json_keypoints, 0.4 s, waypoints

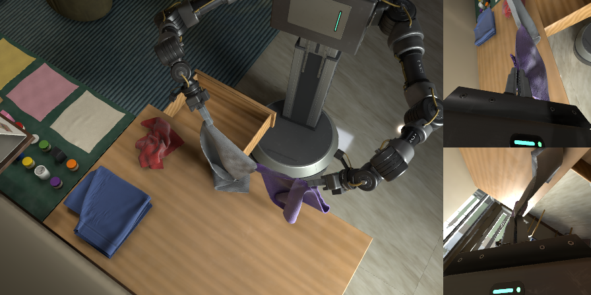R 611 -206 1155, 32 64 -70, -76 -27 -59, 3. L 673 215 1142, 14 -71 -69, -67 45 -60, 4. Base. Camera 1282 213 2482, -40 -22 -89, -44 90 -3
{"right": {"points": [573.5, -282.8, 1238.2, 620.1, -202.5, 1161.3, 602.7, -208.5, 1147.9]}, "left": {"points": [655.6, 300.4, 1224.6, 664.6, 220.7, 1134.6, 680.6, 210.0, 1148.9]}, "base": [0.0, 0.0, 0.000]}

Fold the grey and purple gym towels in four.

{"right": {"points": [597.5, -283.3, 1219.8, 643.2, -203.3, 1142.2, 628.0, -208.6, 1130.4]}, "left": {"points": [690.6, 295.1, 1175.5, 701.4, 215.7, 1085.6, 714.9, 206.8, 1097.3]}, "base": [0.2, 0.0, 0.001]}
